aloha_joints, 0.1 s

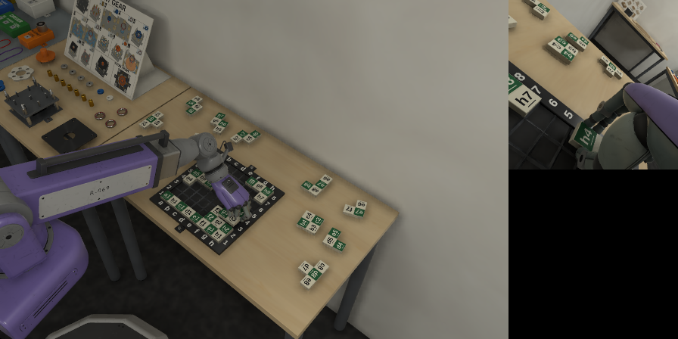R joints 18 71 40 -42 -72 97, 508 -272 837, -2 -5 -100, -19 -98 5, 25, tips 15 26 122, 24 66 123, 7 66 124, -8 28 64, -17 31 57. Torso joints 702. Base. Camera -172 -684 1907, 59 32 -74, 50 -87 2
[0.309, 1.237, 0.040, -0.741, -1.250, 1.695, 0.27, 0.015, 0.026, 0.122, 0.024, 0.066, 0.123, 0.007, 0.066, 0.124, -0.008, 0.028, 0.064, -0.017, 0.031, 0.057, 0.702, 0.000, 0.000, 0.000]

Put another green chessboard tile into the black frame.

[0.311, 1.220, 0.044, -0.745, -1.244, 1.700, 0.11, 0.016, 0.039, 0.118, 0.023, 0.060, 0.122, 0.006, 0.058, 0.121, -0.008, 0.029, 0.063, -0.017, 0.031, 0.057, 0.702, 0.000, 0.000, 0.000]
